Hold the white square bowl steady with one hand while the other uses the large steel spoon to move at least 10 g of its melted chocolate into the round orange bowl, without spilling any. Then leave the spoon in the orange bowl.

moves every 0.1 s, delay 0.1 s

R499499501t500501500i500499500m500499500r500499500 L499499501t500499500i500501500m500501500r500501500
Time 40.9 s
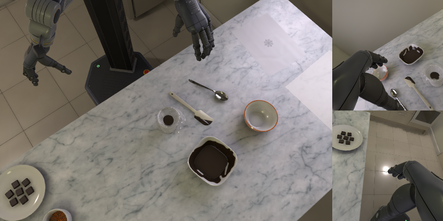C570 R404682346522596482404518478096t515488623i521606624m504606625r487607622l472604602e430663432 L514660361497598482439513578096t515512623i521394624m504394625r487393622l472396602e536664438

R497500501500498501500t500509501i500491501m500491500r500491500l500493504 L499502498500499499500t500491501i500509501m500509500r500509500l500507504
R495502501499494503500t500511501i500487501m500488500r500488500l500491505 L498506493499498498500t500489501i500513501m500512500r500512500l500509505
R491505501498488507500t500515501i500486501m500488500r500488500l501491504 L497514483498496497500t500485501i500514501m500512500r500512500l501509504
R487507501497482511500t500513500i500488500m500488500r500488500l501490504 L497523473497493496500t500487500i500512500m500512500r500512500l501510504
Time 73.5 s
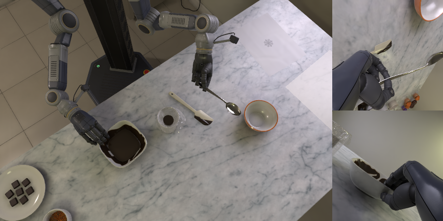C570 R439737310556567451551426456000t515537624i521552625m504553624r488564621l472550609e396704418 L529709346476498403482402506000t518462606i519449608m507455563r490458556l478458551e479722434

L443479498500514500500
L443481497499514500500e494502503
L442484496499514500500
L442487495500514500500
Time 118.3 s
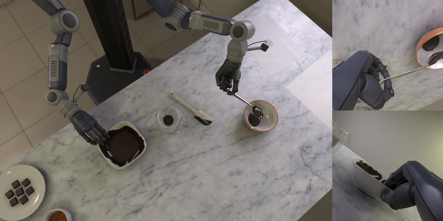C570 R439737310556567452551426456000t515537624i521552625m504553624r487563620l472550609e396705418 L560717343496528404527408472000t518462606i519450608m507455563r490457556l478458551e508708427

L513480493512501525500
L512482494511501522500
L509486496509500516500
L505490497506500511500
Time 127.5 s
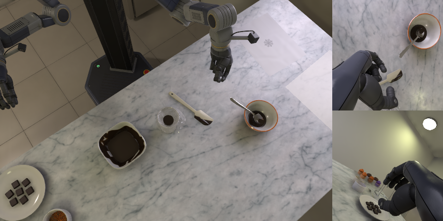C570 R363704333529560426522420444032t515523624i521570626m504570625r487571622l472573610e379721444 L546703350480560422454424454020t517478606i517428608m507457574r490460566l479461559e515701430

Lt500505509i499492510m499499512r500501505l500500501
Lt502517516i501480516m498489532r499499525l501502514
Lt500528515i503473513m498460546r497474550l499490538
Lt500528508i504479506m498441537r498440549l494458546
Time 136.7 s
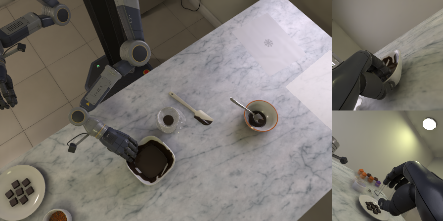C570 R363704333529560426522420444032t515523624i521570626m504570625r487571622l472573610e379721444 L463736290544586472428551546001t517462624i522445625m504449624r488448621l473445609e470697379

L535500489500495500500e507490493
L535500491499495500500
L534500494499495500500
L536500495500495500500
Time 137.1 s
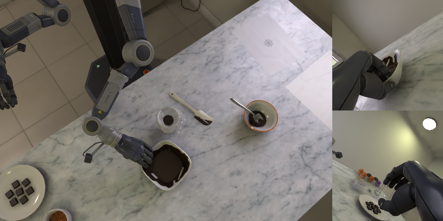C570 R363704333529560426522420444032t515523624i521570626m504570625r487571622l472573610e379721444 L478736284545586476425551541001t516462624i522445625m504449624r488448621l473445609e473693376

L536500497500495500500
L536500499500495500500t498474489m501503499
L537500501500495500500
L536500503500495500500
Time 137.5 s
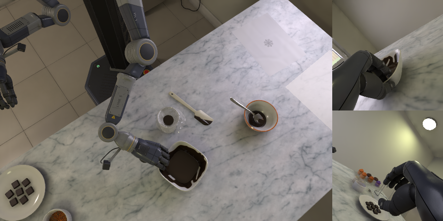C570 R363704333529560426522420444032t515523624i521570626m504570625r487571622l472573610e379721444 L495736282547586480421551535001t516462624i522445625m504449624r488448622l473445609e476691375

L536500504500496500500
L534500506499497500500
L531500507499497500500
L526500507
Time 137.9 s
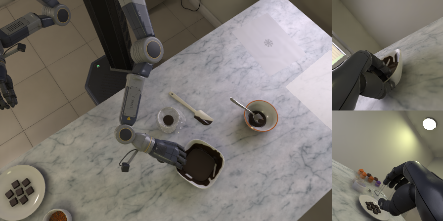C570 R363704333529560426522420444032t515523624i521570626m504570625r487571622l472573610e379721444 L510736283548586482419551530001t516462624i522445625m505448624r487448622l473445609e481690376

L521500506500498500500
L516500505
L511500504
L506500503
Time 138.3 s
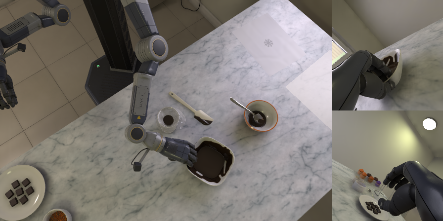C570 R363704333529560426522420444032t515523624i521570626m504570625r487571622l472573610e379721444 L519736285548586483419551528001t516462624i522445625m505448624r487448622l473445609e485691378

L503500503t497475489l501502499
L501500502
hold
hold
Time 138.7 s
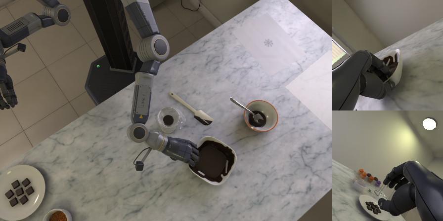C570 R363704333529560426522420444032t515523624i521570626m504570625r487571622l472573610e379721444 L520736285548586483419551528001t516462624i522445625m505448624r487448622l474445609e486691378

Lt498487495i499508497m500502499r500502499l500501500
Lt501500500i500501500m500501500r500501500l499500500
Lt500501500i500498500m500498500r500498500l500498500
Lt500502500i500497500m500497500r500497500l500497500
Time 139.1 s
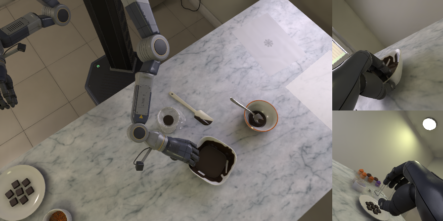C570 R363704333529560426522420444032t515523624i521570626m504570625r487571622l472573610e379721444 L520736285548586483419551528003t517464624i522444626m505448624r487447622l473444609e486691378

Lt499503500i500496500m500495500r500495500l500496500
Lt499507500i500492500m500490501r500489500l500492500
Lt499512500i500488500m500485501l499487500
Lt499509500r500491500l499488500
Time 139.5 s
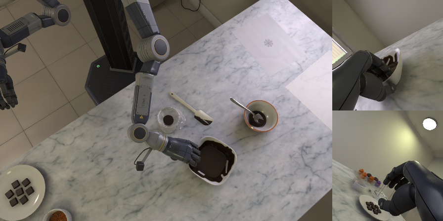C570 R363704333529560426522420444032t515523624i521570626m504570625r487571622l472573610e379721444 L521737285548586484419551528011t516468624i522440626m505443624r487442622l473440609e486691378

Lr500492500
Ll500497500
Li499500500m499499500
hold
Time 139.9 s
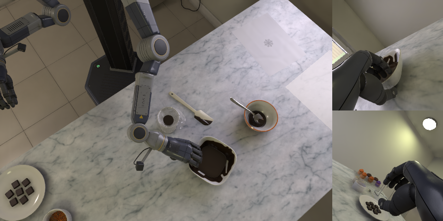C570 R363704333529560426522420444032t515523624i521570626m504570625r487571622l472573610e379721444 L520736285548586483419551528031t515477624i522430626m505430625r487430622l473428609e486691378

hold
hold
L499497502
L497494502e502496499
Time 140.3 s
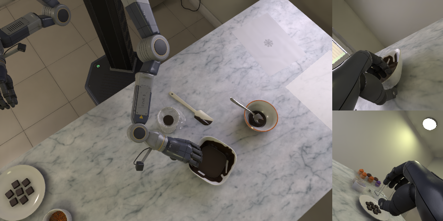C570 R363704333529560426522420444032t515523624i521570626m504570625r487571622l472573610e379721444 L520736285548586483419551528032t515477624i521430625m504430625r487429622l473427609e486691378

L495487503i500499500m500499500r500499500l500499500
L491478503
L487468505t500501500i500498500m500498500r500498500l500498500
L482457508r500499500
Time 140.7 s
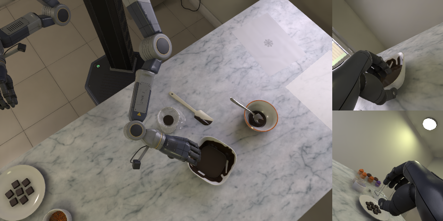C570 R363704333529560426522420444032t515523624i521570626m504570625r487571622l472573610e379721444 L517730286548586483419551528032t515477624i521429626m504429625r487428622l473427609e488690379

L477451511t500503500i500498500m500498500r500498500l500498500
L472449514e506492497
L471451517t500503500i500498500m500498500r500498500l500498500
L472458517
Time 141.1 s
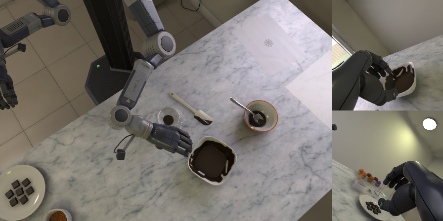C570 R363704333529560426522420444032t515523624i521570626m504570625r487571622l472573610e379721444 L507709291548586483419551528037t515479624i521427626m504427625r487426622l473425609e492689379

L476468515
L482478510
L490488506
L496495503
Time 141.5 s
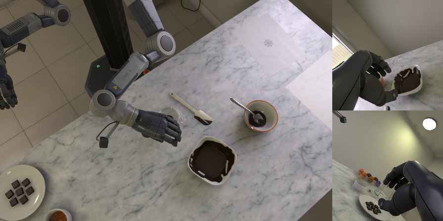C570 R363704333529560426522420444032t515523624i521570626m504570625r487571622l472573610e379721444 L499697296548586483419551528039t515481624i521426626m504426625r487425622l473423609e492687378

hold
hold
hold
hold
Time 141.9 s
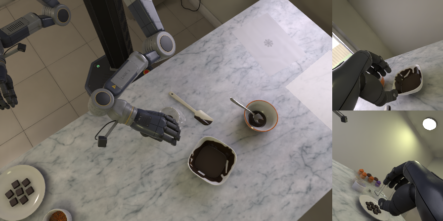C570 R363704333529560426522420444032t515523624i521570626m504570625r487571622l472573610e379721444 L498696296548586483419551528040t515481624i521426626m504426625r487425622l473423609e491686377

hold
L498498502
hold
L499499501
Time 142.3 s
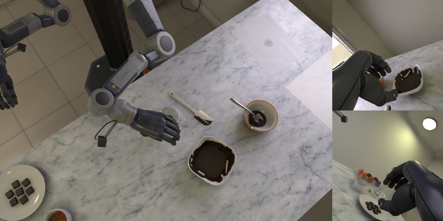C570 R363704333529560426522420444032t515523624i521570626m504570625r487571622l472573610e379721444 L498696297548586483419551528040t515481624i521426626m504426625r487425622l473423609e491686377

hold
hold
hold
hold
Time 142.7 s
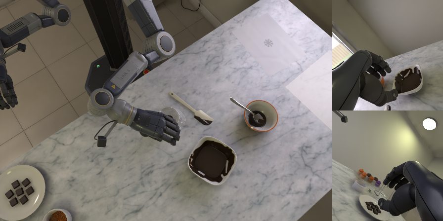C570 R363704333529560426522420444032t515523624i521570626m504570625r487571622l472573610e379721444 L498696296548586483419551528040t515481624i521426626m504426625r487425622l473423609e491686377

hold
hold
hold
hold
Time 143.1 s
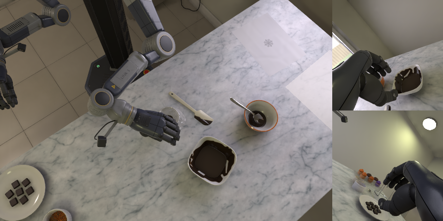C570 R363704333529560426522420444032t515523624i521570626m504570625r487571622l472573610e379721444 L498696296548586483419551528040t515481624i521426626m504426625r487425622l473423609e491686377

hold
hold
hold
hold
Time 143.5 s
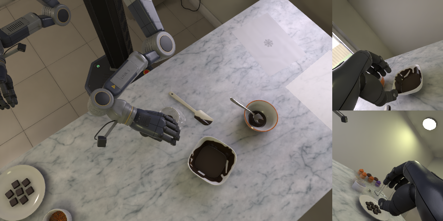C570 R363704333529560426522420444032t515523624i521570626m504570625r487571622l472573610e379721444 L498696296548586483419551528040t515481624i521426626m504426625r487425622l473423609e491686377

hold
hold
hold
hold
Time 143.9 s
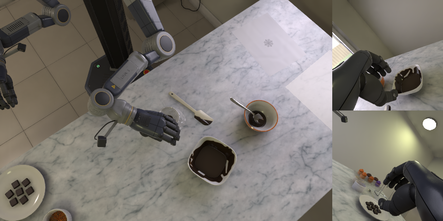C570 R363704333529560426522420444032t515523624i521570626m504570625r487571622l472573610e379721444 L498696296548586483419551528040t515481624i521426626m504426625r487425622l473423609e491686377

done
